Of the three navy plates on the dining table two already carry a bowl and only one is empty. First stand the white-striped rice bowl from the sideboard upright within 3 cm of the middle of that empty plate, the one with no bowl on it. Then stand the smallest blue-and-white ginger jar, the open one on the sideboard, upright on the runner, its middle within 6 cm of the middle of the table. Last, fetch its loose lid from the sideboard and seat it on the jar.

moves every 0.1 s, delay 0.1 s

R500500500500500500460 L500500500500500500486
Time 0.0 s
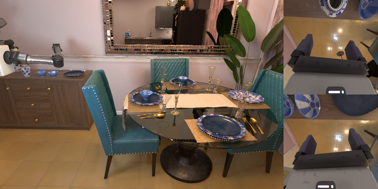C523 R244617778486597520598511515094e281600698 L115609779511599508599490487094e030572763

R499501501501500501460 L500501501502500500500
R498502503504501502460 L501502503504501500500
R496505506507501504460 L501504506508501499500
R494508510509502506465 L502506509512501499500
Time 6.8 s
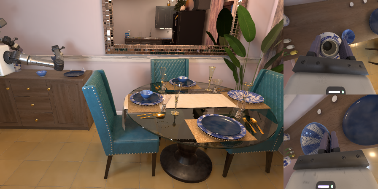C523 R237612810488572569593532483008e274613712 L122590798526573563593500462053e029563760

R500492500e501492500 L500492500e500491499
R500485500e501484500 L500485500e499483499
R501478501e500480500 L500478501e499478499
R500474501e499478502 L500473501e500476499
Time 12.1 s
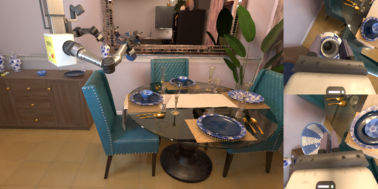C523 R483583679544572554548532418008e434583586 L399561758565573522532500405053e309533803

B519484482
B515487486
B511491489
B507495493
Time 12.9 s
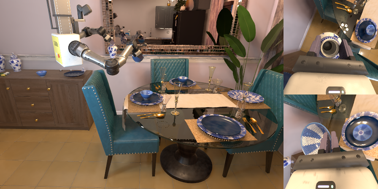C523 R497583666548572551542532415008e441583577 L419561751566573518526500403053e333533803

B515489487
B519486483
B523484479
B527481475
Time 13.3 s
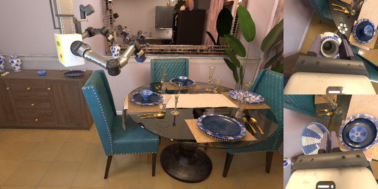C523 R505583660550572549539532413008e445583572 L430561748567573515522500402053e345533802

B531479472
B536477469
B540475466
B545474463
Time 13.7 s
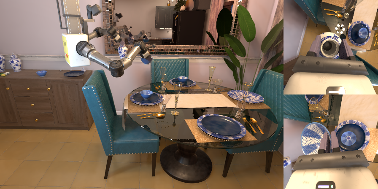C523 R520583645554572544532532411008e453583563 L452561739568573509514500401053e373533800

B549474461
B553473458
B557473456
B561474454
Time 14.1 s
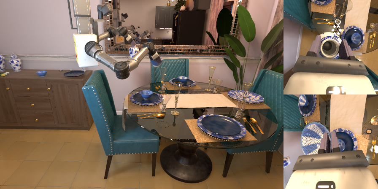C523 R540583624559572538521532408008e464583550 L484561725568573501502500400053e412533795

B564475453
B566477452
B569479451
B570481450
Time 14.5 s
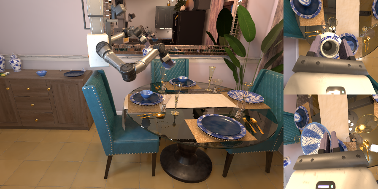C523 R562583599563572529507532405008e476583537 L521561708568573491487500401053e460533788

B571484450
B572487451
B572489451
B571492451
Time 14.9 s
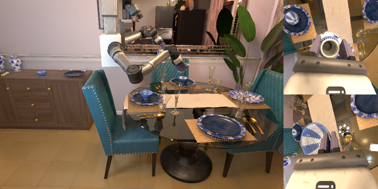C523 R580583578567572520495532405008e488583527 L554561691566573482474500403053e510533776

B569495452
B566498454
B563500456
B560502458
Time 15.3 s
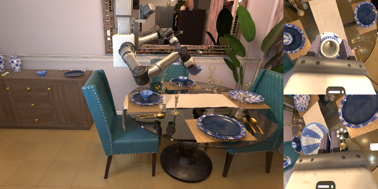C523 R597583556569572510481532407008e498583520 L588561671563573473460500408053e556533763

B557504460
B553505462
B548506465
B543507468
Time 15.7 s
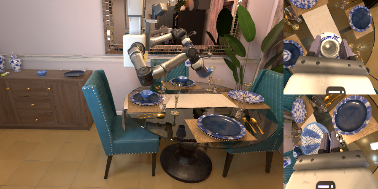C523 R609583537570572500468532411008e505583516 L616561653558573464448500415053e593533750

B538508471
B533507475
B528506478
B523506482
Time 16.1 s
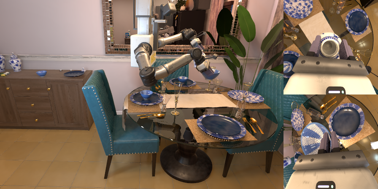C523 R614583527569572494460532414008e509583514 L632560641555573459440500420053e618533740

B518505486
B513504490
B508503493
hold
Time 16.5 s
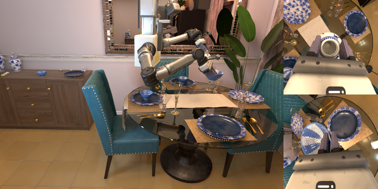C523 R617583521569572491456532416008e511583514 L639560635553573457437500423053e630533735

hold
hold
R503507497500502500500
R507516495500503500500
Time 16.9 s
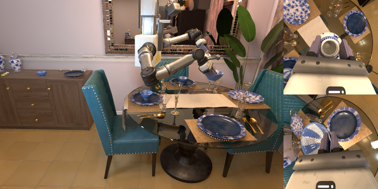C523 R616583521569572491456532416008e511583514 L640561634553573456436500423053e631533734

R511526492501505500500
R514534490501507500500
R516542488500508500500
R517545487500508499500
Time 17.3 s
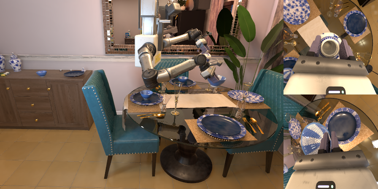C523 R620592518568572487451532419008e513588516 L640561634553573456436500423053e631533734

R516547487500508499500
R515547488500508500500
R514548489500508500500
R513549490500507500500
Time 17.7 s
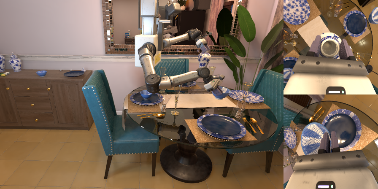C523 R628614512566572477440532427008e518598521 L640561634553573456436500423053e631533734

R511549491500506500500
R510549492500505499500
R509550493500504499500
R507549495500503500500
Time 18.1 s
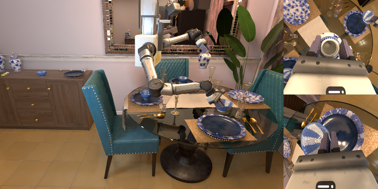C523 R633636508563572471433532433008e522608527 L640561634553573456436500423053e631533734

R504545497500502500500
R502538499
R501528499
R500518500
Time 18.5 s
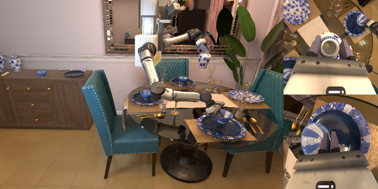C523 R635656507562572469431531435008e526615533 L640561634553573456436500423053e631533734

R500508500
hold
hold
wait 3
R501498499
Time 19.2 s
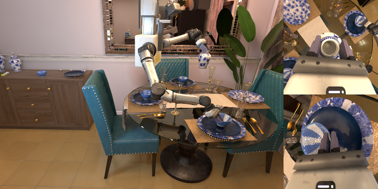C523 R635661507562572469431531435008e526617534 L640561634553573456436500423053e631533734

hold
R501499499
hold
hold
hold
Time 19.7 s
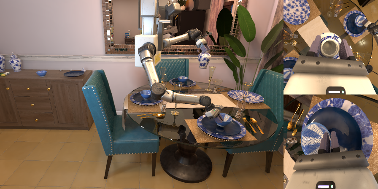C523 R635661506562572469431531435008e526617534 L640561634553573456436500423053e631533734

R500501500
R500503500
R501504500
R501503500
R500503500
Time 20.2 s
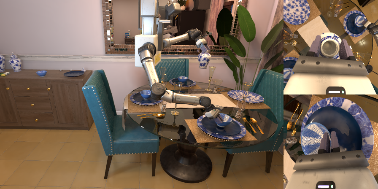C523 R635662507562572469431531435008e527617535 L640561634553573456436500423053e631533734

R500503500
R500503500
R501503500
R501503499
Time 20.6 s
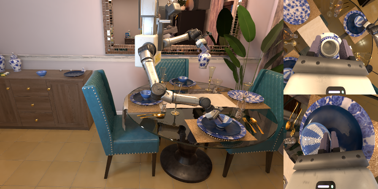C523 R635664507562572469431531435008e527618535 L640561634553573456436500423053e631533734

R500503499
R500503500e500499499
R500505500e501499499
R500499500e500501501
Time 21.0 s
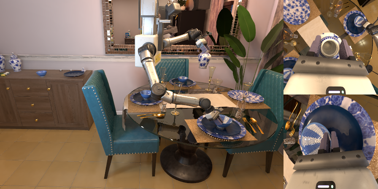C523 R635665506563572469431532435008e527618535 L640561634553573456436500423053e631533734

Re500502502
hold
hold
hold
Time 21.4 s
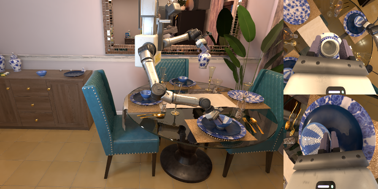C523 R635665507562572469431532435008e527618536 L640561634553573456436500423053e631533734

hold
R500500500500500500527
hold
hold
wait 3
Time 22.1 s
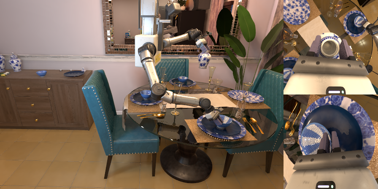C523 R635665506562572469431531435015e527618536 L640561634553573456436500423053e631533734

hold
hold
R500498500 L500501500
R499491498 L499509500500501500500
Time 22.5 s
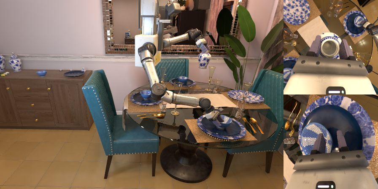C523 R635665506562572469431531435035e527618536 L640561634553573456436500423053e631533734

R496482496 L498519501500502500500
R494472493 L496531502500504500500
R495464491 L495539502500505500500
R500457488498498501500 L494546502500506500500
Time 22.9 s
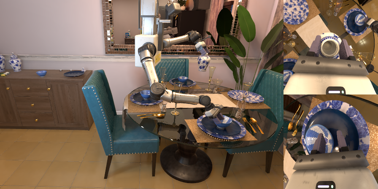C523 R634659505562572469431531435035e525616533 L639567635552573455435500424053e632538736

R506454487496497502500 L493549503500507501500
R511454486495496503500 L493551503501508501500
R515455486494495503500 L493550504501508500500
R517456485494495503500 L493550503500507500500
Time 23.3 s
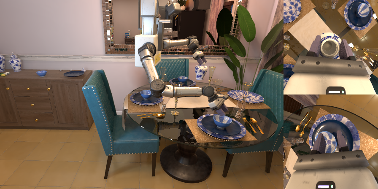C523 R635638499562572468433526430035e526607527 L636590636547573449426500432053e633552738

R519456485494495503500 L493550503500506501500
R521457486493494503500 L494550503500506501500
R521457486493494503500 L495550503500506500500
R522458486493494504500 L495551503501505500500
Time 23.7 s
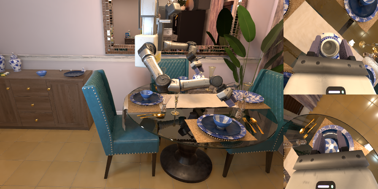C523 R642621494561572466437518424035e536598526 L634610637542572445421500439053e632567741

R522460486493494503500 L495549502501504500500
R520465488493495503500 L498543501
R517472490494496503500 L499536501
R512480493496497502500 L499525501
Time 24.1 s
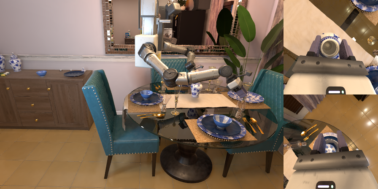C523 R652604488561571465444506417035e548588527 L632632637538572443417500445053e630580741

R508487496498498501500 L500515501
R503494498 L500506501
hold
R500500500 L500498500500501500500
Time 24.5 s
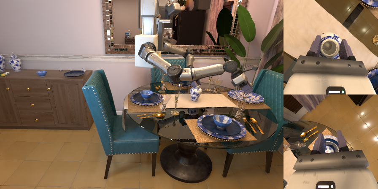C523 R656596485560571464448500415035e554583528 L632643638538573443417500445053e629585741

hold
hold
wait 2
R500501500
hold
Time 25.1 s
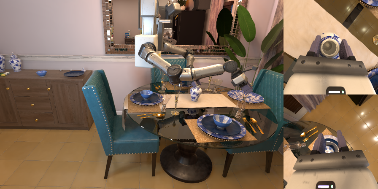C523 R656596485560571463448500415035e554583528 L632643638538573443416500445053e629585741

hold
hold
L500500500
L500501500
L500502500
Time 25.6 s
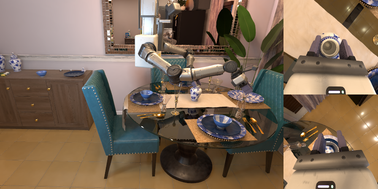C523 R656596485560571463448500415035e553583528 L632643638538573443416500445053e629585741

L500503500
L500503501
L500503501
L501503500
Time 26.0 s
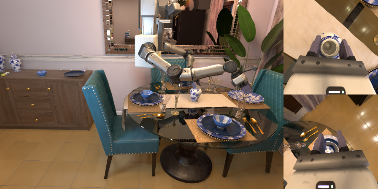C523 R656596485560571463448500415035e553583528 L632645638538573442416500445053e629586741

L500499500
hold
hold
hold
hold
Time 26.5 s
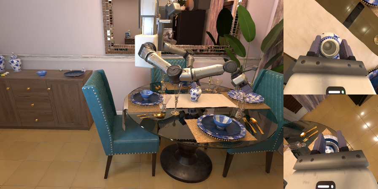C523 R656596485560571463448500415035e553583528 L632645638538573442416500445053e629586741

hold
hold
hold
L501500500500500500521
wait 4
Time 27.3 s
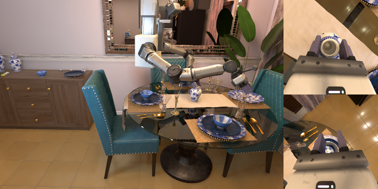C523 R656596485560571463448500415035e553583528 L632645638538573442416500445056e629586741

hold
hold
hold
L500498500
L500490500
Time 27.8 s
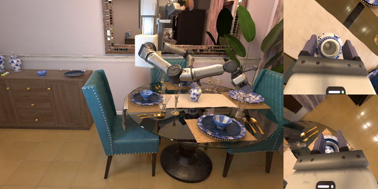C523 R656596485560571463448500415035e553583528 L632645638538573442416500445074e629586741

L501480501500499500492
L504468502
L510461505500498500500
L520458511500495500500
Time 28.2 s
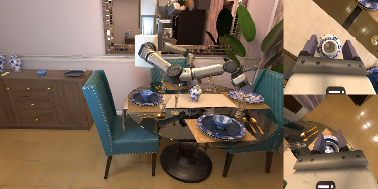C523 R656596485560571463448500415035e553583528 L633636638538573443417500445074e630581742

L529460516499492500500
L534462519499491500492
L537466521500490499500
L539467522500489499492
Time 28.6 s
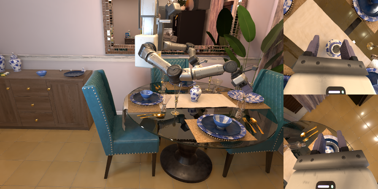C523 R656596485560571463448501415035e553583528 L644619644544572446423500436058e630568749

L539470522499489500500
L536474521499491500500
L531478518499492499500
L523485513500494499500
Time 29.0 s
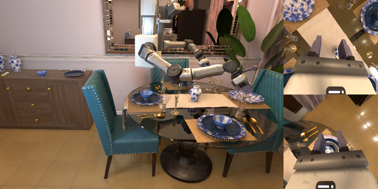C523 R656596485560571463448501415035e553583528 L660606654552571453434499425050e627560756

L515491508500496500500
L507496504500498500497
L502499501500499500497
L500500500500499500497
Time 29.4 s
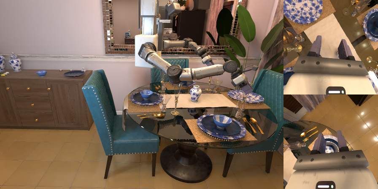C523 R656596485560571463448500415035e553583528 L667601658555571456439499421050e626558758

hold
hold
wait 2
B499499501
B495498506
